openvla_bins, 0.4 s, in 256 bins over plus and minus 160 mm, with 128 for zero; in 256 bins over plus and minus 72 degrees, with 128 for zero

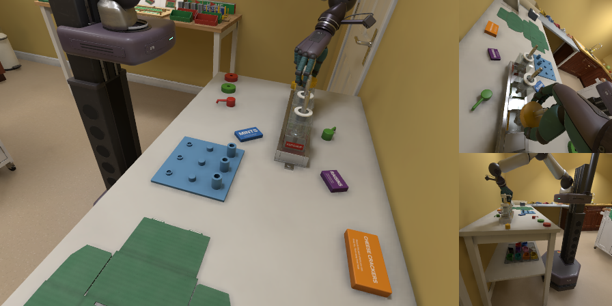R 240 -224 760, -6 77 63, -70 42 -58, 49, tips 14 12 124, 24 75 126, 7 76 125, -10 43 56, -22 42 51. Base. Camera 1289, 7 -77 -63

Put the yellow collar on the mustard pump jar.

128 128 128 129 114 117 142 126 100 133 130 143 130 129 144 132 128 128 128 128 128 128 128 128 128
